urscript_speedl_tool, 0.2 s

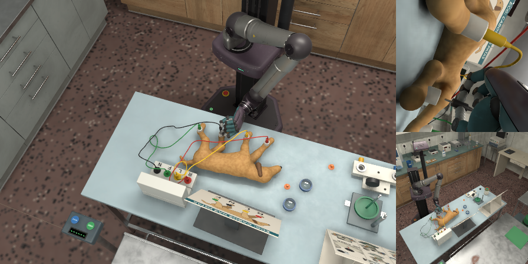R -13 1461 792, -96 21 -19, 16 -14 -98, 2, tips 18 33 107, 22 55 107, 7 46 62, -10 43 56, -22 42 51. Camera 1547, -6 88 47, 100 7 0

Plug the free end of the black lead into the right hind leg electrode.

speedl(in_tool([0.000, 0.001, -0.001, -0.05, -0.22, 0.07]), a=5)
rq_move(255)
set_thumb([0.000, 0.000, 0.000])
set_index([0.000, 0.000, 0.000])
set_middle([0.000, 0.000, 0.000])
set_ring([0.000, 0.000, 0.000])
set_little([0.000, 0.000, 0.000])
